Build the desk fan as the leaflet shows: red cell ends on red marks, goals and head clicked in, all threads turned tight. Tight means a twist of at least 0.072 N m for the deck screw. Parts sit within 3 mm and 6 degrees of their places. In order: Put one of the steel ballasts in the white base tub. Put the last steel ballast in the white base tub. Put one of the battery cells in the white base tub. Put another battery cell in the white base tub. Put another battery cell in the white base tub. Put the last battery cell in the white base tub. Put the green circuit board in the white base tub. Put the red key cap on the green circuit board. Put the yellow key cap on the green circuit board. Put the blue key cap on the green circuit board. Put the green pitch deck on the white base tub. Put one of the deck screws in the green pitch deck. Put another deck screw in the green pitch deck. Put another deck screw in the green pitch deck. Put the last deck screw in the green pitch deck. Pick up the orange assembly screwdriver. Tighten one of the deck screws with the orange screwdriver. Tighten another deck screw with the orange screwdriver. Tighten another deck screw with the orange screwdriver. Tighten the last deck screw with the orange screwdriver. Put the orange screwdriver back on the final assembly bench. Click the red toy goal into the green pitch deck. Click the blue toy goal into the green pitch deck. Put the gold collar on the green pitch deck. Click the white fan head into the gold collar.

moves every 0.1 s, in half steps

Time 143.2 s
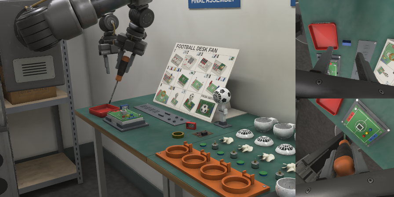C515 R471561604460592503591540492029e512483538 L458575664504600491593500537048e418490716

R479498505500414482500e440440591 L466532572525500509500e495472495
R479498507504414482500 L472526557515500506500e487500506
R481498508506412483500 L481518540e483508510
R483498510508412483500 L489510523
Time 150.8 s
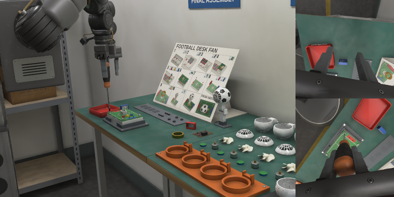C515 R455568614500600501513499599029e479459569 L453580675500600500593500537048e415488716

hold
hold
R500504500500548500500
R502504500500596500500
R502504500500624502500
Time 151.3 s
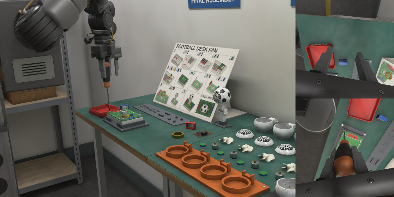C515 R455568614501600500552499586029e480461570 L453580675500600500593500537048e415488716

R502504500502626502500e518520500
R502504500502628500500
R500504500500628500500
R500504500500626500500
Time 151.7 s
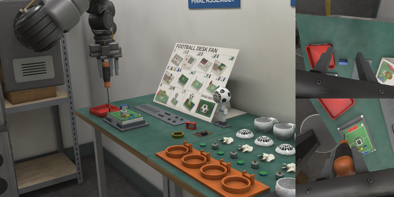C515 R455568614501600500599499516029e484465570 L453580675500600500593500537048e415488716

R500504500500628500500e514522502
R502504500502628500500
R502504500502630500500
R502504500500628500500
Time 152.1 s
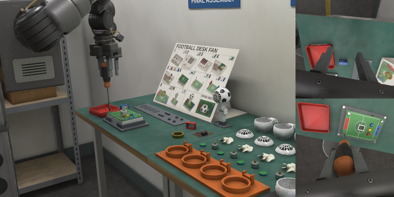C515 R455568614500600500575499434029e487469569 L453580675500600500593500537048e415488716

R502504500500628500500e512522504
R500504500500626500500
R500504500500628500500
R500504500500628500500
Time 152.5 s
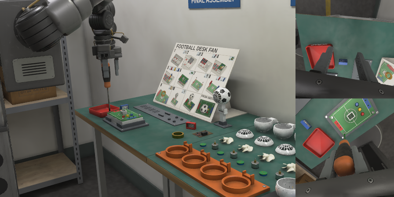C515 R455568614500600499499499400029e489473570 L453580675500600500593500537048e415488716

R502504500500628500500e512520500
R502506500500628500500
R500506500500628500500
R500504500500628500500
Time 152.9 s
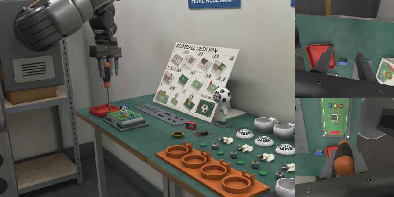C515 R455568614500600500423499436029e492477570 L453580675500600500593500537048e415488716

R502504500500628500500e504508501
R502506500502628500500e501494496
R500504498502620500500
R500496498500580500500
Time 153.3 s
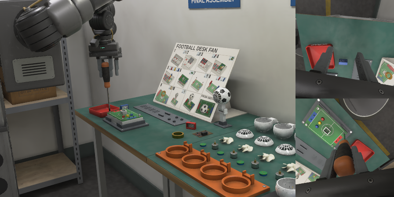C515 R455568614500600501401500513029e492477569 L453580675500600500593500537048e415488716

R502488500500528500500
R502488500500460500500
R500494500500408500500e490478499
R498498498500382500500
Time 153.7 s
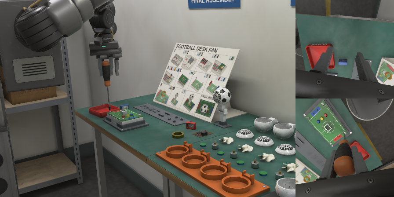C515 R455567614499600500402499478029e492476569 L453580675500600500593500537048e415488716

R500498500500376500500
R500500500500376500500
R500500500500376500500
R500498498500376498500
